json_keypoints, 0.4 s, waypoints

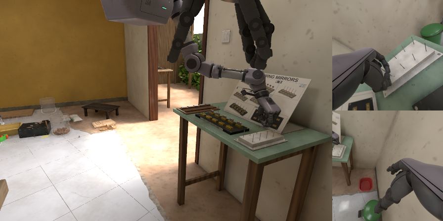R 454 -448 374, -8 16 -98, 93 37 -1, 96, tips 15 -12 123, 26 105 124, 5 106 125, -16 106 122, -40 102 103. L 534 224 40, 0 0 -100, -75 66 0, 0, tips 15 -41 108, 21 -51 110, 5 -46 62, -12 -44 56, -28 -40 51. Base. Camera 540 -743 384, -46 83 -30, 87 49 1
{"right": {"points": [463.7, -467.3, 492.3, 400.4, -469.2, 375.0, 508.1, -426.1, 373.6], "thumb": [15.0, -12.1, 123.1], "index": [25.9, 105.4, 124.4], "middle": [5.0, 106.3, 125.3], "ring": [-16.1, 106.2, 121.7], "little": [-39.7, 102.0, 103.2]}, "left": {"points": [534.3, 224.0, 160.4, 526.5, 230.9, 40.5, 541.4, 217.6, 40.4], "thumb": [14.8, -40.5, 108.0], "index": [21.2, -51.5, 109.7], "middle": [5.0, -45.7, 62.1], "ring": [-11.9, -43.7, 55.5], "little": [-27.8, -40.2, 50.6]}, "base": [0.0, 0.0, 0.000]}

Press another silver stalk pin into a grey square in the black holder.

{"right": {"points": [463.7, -467.3, 492.4, 400.5, -469.3, 375.0, 508.2, -426.1, 373.7], "thumb": [15.0, -12.0, 123.1]}, "left": {"points": [522.7, 230.5, 173.5, 515.4, 237.1, 53.5, 530.4, 223.9, 53.5], "thumb": [16.8, -47.9, 104.0], "index": [20.3, -42.7, 103.7], "middle": [5.0, -45.7, 62.0], "ring": [-11.8, -43.7, 55.6], "little": [-27.3, -39.4, 51.3]}, "base": [-0.1, 0.1, 0.000]}
